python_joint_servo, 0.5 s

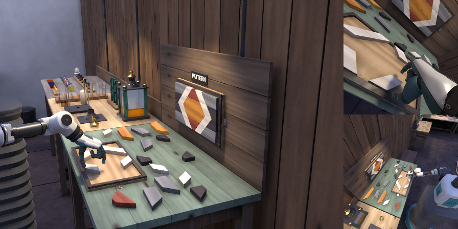R joints -27 47 120 18 -52 38, 352 -385 57, 3 0 -100, 99 -13 3, 42, tips 15 7 124, 15 86 125, 7 43 70, -10 41 61, -22 40 56. Torso joints 460. Base. Camera -41 -1665 622, 49 83 -27, 86 -52 -1
arm.servo_j([-0.473, 0.814, 2.098, 0.313, -0.914, 0.657])
arm.gripper.move(0.042)
arm.move_thumb(0.015, 0.007, 0.124)
arm.move_index(0.015, 0.086, 0.125)
arm.move_middle(0.007, 0.043, 0.070)
arm.move_ring(-0.010, 0.041, 0.061)
arm.move_little(-0.022, 0.040, 0.056)
torso.move(0.460)
base.move(0.000, 0.000, 0.000)

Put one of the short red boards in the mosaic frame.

arm.servo_j([-0.594, 1.241, 1.810, 0.689, -0.453, 0.610])
arm.move_index(0.015, 0.087, 0.125)
arm.move_middle(0.007, 0.043, 0.074)
arm.move_ring(-0.010, 0.041, 0.065)
arm.move_little(-0.022, 0.040, 0.058)
